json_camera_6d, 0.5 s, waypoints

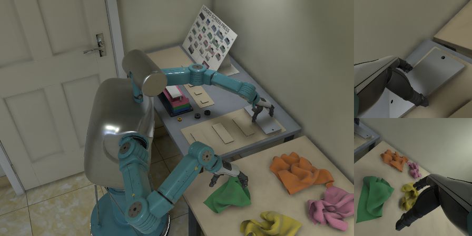R 189 246 1384, 2 73 68, 100 -4 1, 96, tips 15 -12 123, 21 106 124, 4 106 125. L 438 -4 1902, 2 73 68, -93 27 -26, 87, tips 15 3 125, 21 -98 125, 4 -99 125. Base. Camera 1318, -2 -73 -68
{"right": {"position": [0.189, 0.246, 1.384], "rotation": [-0.036, -0.678, 0.735, 0.999, -0.040, 0.011], "gripper": 0.096, "thumb": [0.015, -0.012, 0.123], "index": [0.021, 0.106, 0.124], "middle": [0.004, 0.106, 0.125]}, "left": {"position": [0.438, -0.004, 1.902], "rotation": [0.379, 0.623, -0.684, -0.925, 0.274, -0.263], "gripper": 0.087, "thumb": [0.015, 0.003, 0.125], "index": [0.021, -0.098, 0.125], "middle": [0.004, -0.099, 0.125]}, "base": [0.000, 0.000, 0.000]}

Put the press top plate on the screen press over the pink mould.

{"right": {"position": [0.189, 0.247, 1.384], "rotation": [-0.036, -0.677, 0.735, 0.999, -0.041, 0.011], "gripper": 0.096, "thumb": [0.015, -0.012, 0.123], "index": [0.021, 0.106, 0.124], "middle": [0.004, 0.106, 0.125]}, "left": {"position": [0.438, -0.011, 1.895], "rotation": [0.389, 0.613, -0.687, -0.921, 0.283, -0.269], "gripper": 0.072, "thumb": [0.017, -0.035, 0.124], "index": [0.020, -0.071, 0.127], "middle": [0.004, -0.084, 0.125]}, "base": [0.000, 0.000, 0.000]}
